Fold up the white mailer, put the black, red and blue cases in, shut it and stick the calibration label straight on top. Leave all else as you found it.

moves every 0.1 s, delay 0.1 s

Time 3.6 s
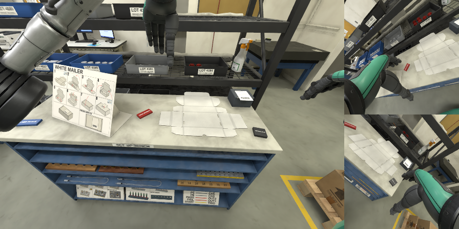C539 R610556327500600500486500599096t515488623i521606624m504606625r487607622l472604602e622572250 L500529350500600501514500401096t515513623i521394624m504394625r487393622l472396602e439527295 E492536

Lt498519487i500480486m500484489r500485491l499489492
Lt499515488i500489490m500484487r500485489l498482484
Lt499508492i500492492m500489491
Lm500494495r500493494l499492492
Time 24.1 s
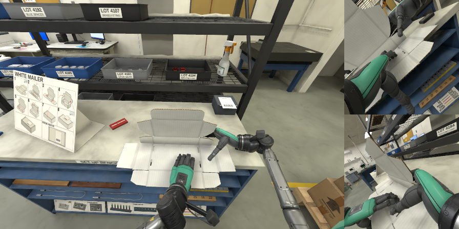C539 R535611338414541470458476587096t515488623i521607624m504607626r487607622l471605602e580608249 L519639316510594533472534410096t514536607i521371607m504368607r487369605l470376585e433610236 E492536

R504506500512491487500i500496501m500499500
R505506501512491487500
R504505501512491486500m500501500 Li499509506
R504505501512491486500i499500500 Lt500500499
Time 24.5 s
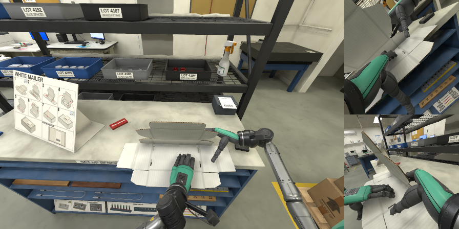C539 R537614338427561469443471577096t515488623i521602625m504606626r487607622l472605602e585606253 L519639316510594533472534410096t514536607i521371607m504369607r487369605l470376585e433610236 E492536

R504504502512491486500i499502500 Lm502527510
R503504503512491487500i500502499 Lt501500499i498509506
R503504503512491487500i500501500
R502504503512491487500
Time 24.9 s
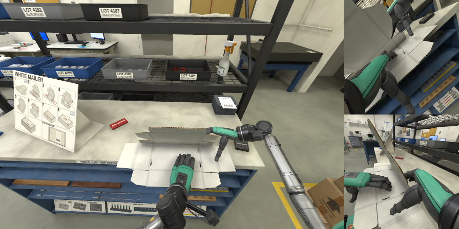C539 R539616338444578473429471564096t515488623i521607624m504606626r487607622l472605602e588604256 L519639316510594533472534410096t515537605i521371607m504369607r487369605l470376585e433610236 E492536

R502504503512491486500i500497501
R501503503512491486500i500495502 Li499509505m503528510
R502503503512491486500
R502503504513491486500i500494502 Lt499499501
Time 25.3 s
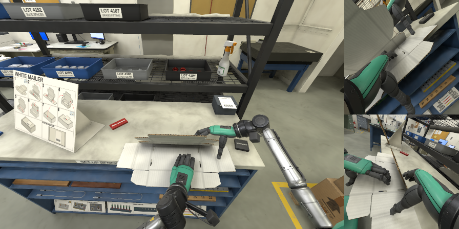C539 R540617339462591482417475550096t515488623i521609623m504606626r487607622l472605602e592601259 L519638316510594533472534410096t516537605i521371607m504369607r487369605l470376585e433610236 E492536

R501503503513490486500
R500502501512490487500i501494502 Li499508505
R501502500511492487500i501494502 Lt500499501
R500502499510493489500 Lm503529510
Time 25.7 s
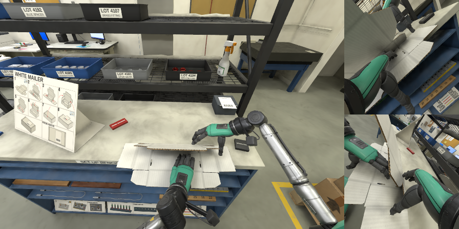C539 R541618340482598496408484535096t515488623i521607624m504606626r487607622l472605602e595599260 L519638316510594533472534410096t515537606i521371607m504369607r487369605l470376585e433610236 E492536

R501505498507495492500i501494502
R500510496503497496500
R500514495
R500518494499499498500i502492502 Li499507505
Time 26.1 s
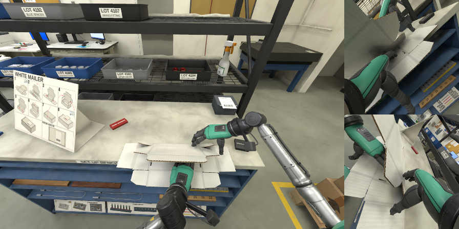C539 R542619340490599505405489529096t515488623i519608623m504606626r487607622l472605602e597598259 L519639316510594533472534410096t515536606i521371607m504369607r487369605l470376585e433610236 E492536

R500520494i503490503
R499523494i504487504
R499522494i504483506
R499521495i505480506m501499500
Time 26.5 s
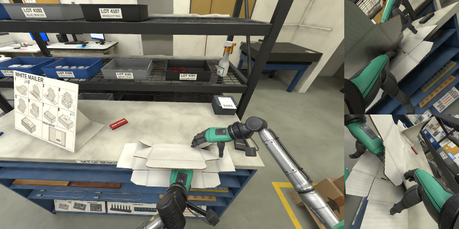C538 R542621339488599507405486529096t515488623i517612621m503607625r487607622l472605602e597599256 L519639316510594533472534410096t515536606i521370607m504369607r487369605l470376585e433610237 E492536

Ri505479507 Lt499499501
Ri508479507m502497501 Lt499499500i499508504
Ri508479507
R498517497i509479507m502497501
R497517499i508479507m502497501 L497517500 B498500498
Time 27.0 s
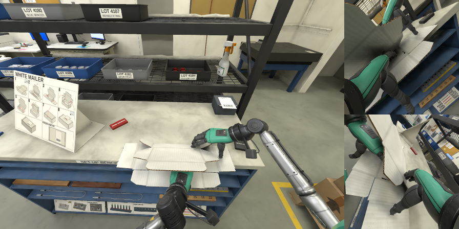C538 R542622339486599508406484530096t515488623i517612621m503608625r487607622l472605602e597600255 L519639316510594533472534410096t515536606i521371607m504369607r487369605l470376585e433610237 E492536

R494518502496497493500i508479506 L495517503491499503500i498507505 B496500495
R491518506496496493500m501497500 L492517507491498503500t500500501 B492500492
R489518509496495493500i508480506m501497500e488501520 L490517510491498503500 B490501489
R487518512495494493500i509480506 L488517512491498502500 B487501486
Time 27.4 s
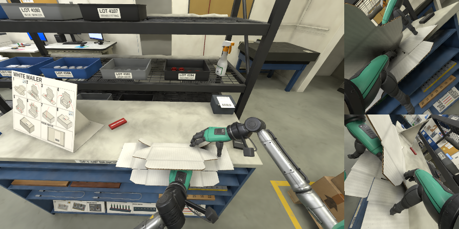C538 R540622341485599508406484529096t515488623i518611622m504607625r487607622l472605602e596600257 L518639317509594533473534410096t515536606i521371607m504369607r487369605l470376585e433610237 E492536

R484518514496494492500 L486517513491497502500i499506504 B486501484
R483518515496494492500 L485517515491497502500 B485501484
R484518513496494493500i510479506 L486517514491497503500t500500499 B485502484
R484518512496494493500 L486517513491497503500 B485502484
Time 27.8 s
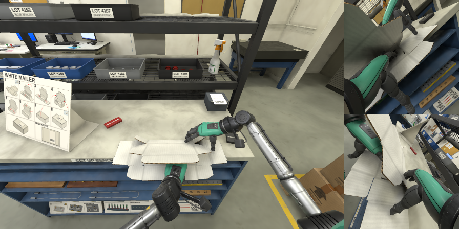C538 R535622348485599507404484525096t515488623i519612621m505607625r487607622l472605602e590599266 L513638324508594533477534409096t515536607i521371607m504369607r487369605l470376585e432609239 E492536

R485518510m500497501 L487517511491497502500 B487501485
R487518507497495492500i511479506 L489517508491497502500 B489501488
R491518504497495492500 L492517506 B492501492
R494518500 L495517502 B495500495
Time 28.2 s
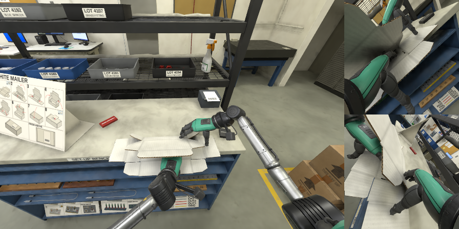C538 R529622355485599506404484522096t515488623i519612621m504606625r487607622l472605602e585598273 L509638329506594533481534408096t515537606i521370607m504368607r487369605l470376585e432609241 E492536

Ri511478506 Lm502530509
Ri512478506 L498517498
hold
hold
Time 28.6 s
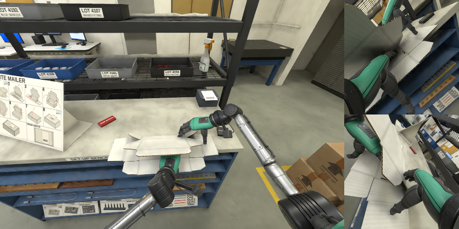C539 R528622356485599506404484522096t515488623i520612621m504605626r487607622l472605602e584598274 L507638330506594533481534408096t515537606i521370607m504369607r487369605l470376585e431609241 E492536

R500501502500500500500 L500501502500500500500
Rm500499500 Lm503530510
Rm500501500 Lm502525508
Ri505485503m500502499 L499506501i501496497m500517505
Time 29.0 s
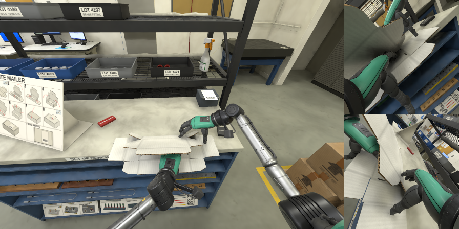C539 R528620357482598508405480524096t515488623i528605624m504604626r487607622l472605602e584598273 L508637330507592538481538410096t515537605i520376611m506379612r487369605l470376585e431609239 E492536

Ri504486503 Li501494496m500515504
Ri503486503 Lm499512504
Ri502486503 Lm499510504
R500501500497497496500i501486503 L499513500492500502500m498508503
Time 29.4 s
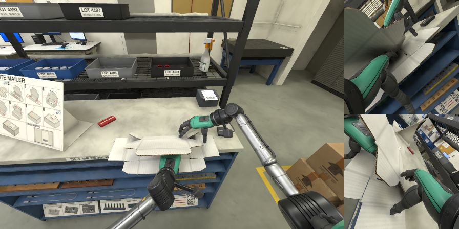C539 R528620357483598508404482523096t515488623i528604624m504606625r487607622l472605602e584598274 L508637330507593537481538409096t515537605i521372608m507380612r487369605l470376585e431609240 E492536

R499494503495496494500i500486503 L499520498488500502500m498506503
R499493505492498497500i500487503 L498522498488500502500m498505504
R500497505489502503500i500490502 Lm499507506
R500502505485507510500i499493501 Lm499509507
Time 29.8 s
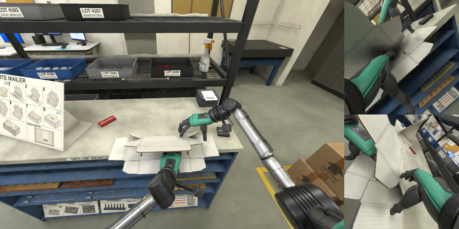C538 R528618358487599504403487522096t515488623i527598626m504606625r487607622l472605602e583595279 L508638329506594534481534408096t515536606i521371607m504374608r487369605l470376585e432609241 E492536

R499503504481510515500i498495501 L498517503491500502500m499511508
R498504504480512517500i498497501
R498505504479513517500i498499500 Lm500512509
R498505504480512516500i498501500
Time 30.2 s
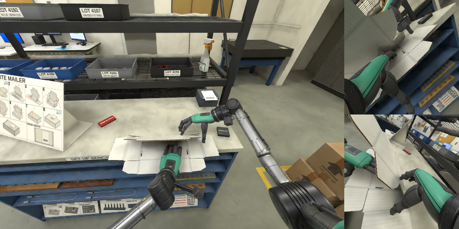C538 R527617358468593483410477538096t515488623i525592628m504606625r487607622l472605602e580596281 L508638329506594534480534408096t515536606i521369606m504369607r487369605l470376585e431609240 E492536

R499505504483511515500i498503499
R501501508493504506500i497502499 Li501502502m500514509
R503497514505496494500i497503499 Li501503502m500515509
R504492521515489485500i497502499 Lr501500500
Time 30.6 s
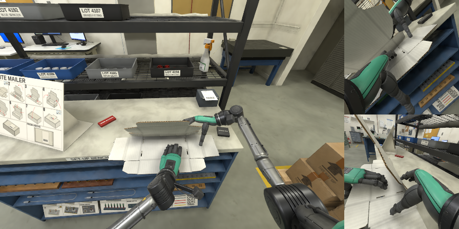C538 R526618358449580469421471554096t515488623i522594627m504606625r487607622l472605602e577597281 L508639329506594533480534408096t515536606i521369606m504367607r487369605l470376585e431609240 E492536

R505492523519487482500 Lm500516510
R506491523520486481500 Li500503503m500516510
R506492522520486481500i501506500 Li500503503m500517510
R515491522518487482500i502509499
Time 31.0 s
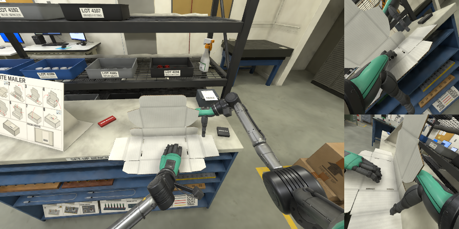C538 R528615366473595484408480535096t515488623i519596626m504606625r487607622l472605602e578589289 L508639329506594534480534408096t515536606i521369606m504368607r488369605l470376585e431609240 E492536

R528492523514489485500 Li500504502
R541492522508492489500i501503499 Lm500518509
R549493520503495494500
R547494516500497496500 Li500504503m500518510
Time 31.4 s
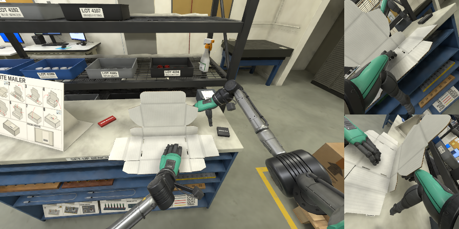C538 R539611375495600501402495517096t515488623i521604625m504606625r487607622l472605602e580582295 L508638329506594534480534408096t515536606i521370606m504368607r488369605l470376585e431609240 E492536

R540495513
R525497509
R511500506500500499500 Lm500518509
hold
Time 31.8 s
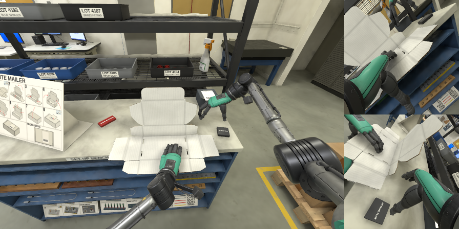C538 R555608379498600501401498514096t515488623i521603625m504606625r487607622l472605602e583574298 L508638329506594534481534408096t515536606i521370607m504368608r488369605l470376585e431609240 E492536

Lm500519509
hold
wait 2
R500502503
R500503504
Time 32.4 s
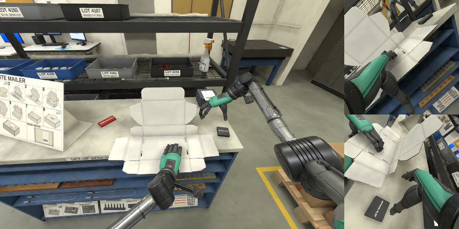C539 R555608380499600502401499514096t515488623i521603625m504606625r487607622l472605602e583574298 L508638329506594534480534408096t515536606i521371607m504369608r488369605l470376585e431609240 E492536

hold
Li501503502m500519509
R500502503
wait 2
Lm500520509
Ri501503499r500487501l500496502 Li500502502
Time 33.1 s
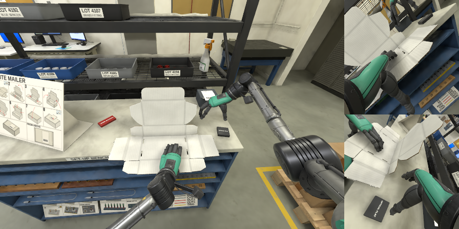C539 R555609380499600502401499514096t515488623i521603625m504606625r487607622l472605602e583574298 L508638329506594534480534408096t515536606i521371607m504369608r488369605l470376585e431609240 E492536

Ri502503499m501500500r500460494l502476507
Ri503502499r502440468l506444494
Rm502500500r503451451l507441465 Lm500520510
Rr502478455l504465453
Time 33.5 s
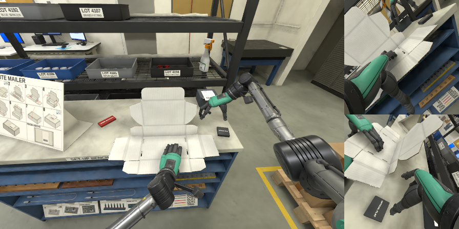C539 R555609380499600502401499514096t515488623i523604625m505606625r487562612l474574608e583574298 L508638329506594534480534408096t515536606i521370607m504369608r488369605l470376585e431609240 E492536

Rr501496477l501493468
Rl500501487
Rr500500498
R502501493499499500500r500500498 L498509501
